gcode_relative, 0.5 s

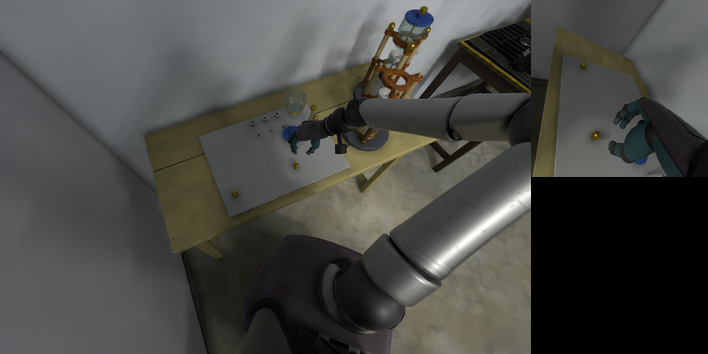R 446 210 108, 0 4 -100, -11 99 4, 29, tips 15 25 125, 24 69 126, 6 69 125, -10 40 66, -21 39 59. Camera 1 176 750, 42 16 -89, 36 -93 0

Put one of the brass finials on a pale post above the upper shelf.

G91 G1 X-6.0 Y4.4 Z-35.4 A0.0 B-0.4 C1.5 S29.0
